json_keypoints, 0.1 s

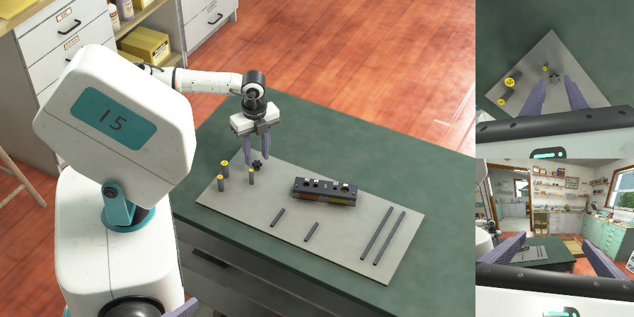R 191 -297 466, 84 54 -7, 53 -84 -8, 128. L 404 491 58, 1 0 -100, 97 26 0, 43. Base. Camera 161 -837 1363, 10 71 -70, 98 -19 -5
{"right": {"points": [90.1, -361.3, 474.1, 151.9, -234.6, 472.0, 230.3, -359.5, 459.5]}, "left": {"points": [403.9, 491.5, 177.7, 434.8, 499.5, 57.8, 374.2, 483.1, 57.6]}, "base": [0.0, 0.0, 0.000]}

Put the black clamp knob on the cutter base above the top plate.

{"right": {"points": [90.2, -361.3, 474.2, 152.0, -234.6, 472.0, 230.4, -359.5, 459.5]}, "left": {"points": [405.1, 489.8, 161.2, 435.1, 498.5, 41.2, 374.5, 482.1, 41.3]}}
